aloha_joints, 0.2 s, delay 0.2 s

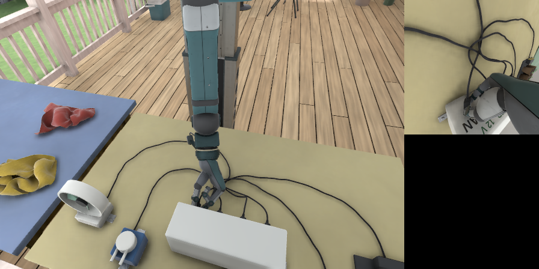R joints -17 89 76 -27 -104, 658 146 55, 78 -37 -51, 2 82 -58, 0, tips 13 39 124, 17 62 126, 6 45 63. Torso joints 898. Camera 936 267 646, -66 -22 -72, -27 96 -5
[-0.299, 1.555, 1.332, -0.468, -1.807, 0.00, 0.013, 0.039, 0.124, 0.017, 0.062, 0.126, 0.006, 0.045, 0.063, 0.898]

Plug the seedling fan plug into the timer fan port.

[-0.292, 1.561, 1.300, -0.444, -1.812, 0.01, 0.017, 0.061, 0.115, 0.019, 0.041, 0.118, 0.006, 0.044, 0.062, 0.898]
